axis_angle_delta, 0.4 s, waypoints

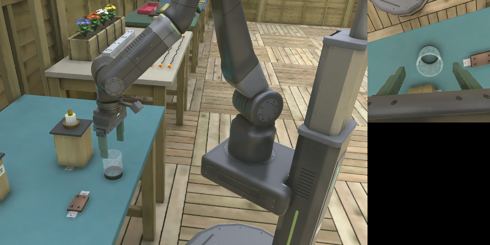R 330 352 107, 0 0 -100, -38 92 0, 88. Base. Camera -322 853 628, 54 -69 -48, -77 -63 4

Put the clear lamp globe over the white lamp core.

position: 0.3 0.2 -5.7; rotation: -0.65 0.76 -0.01 0.6
base: 0.0 0.0 0.0
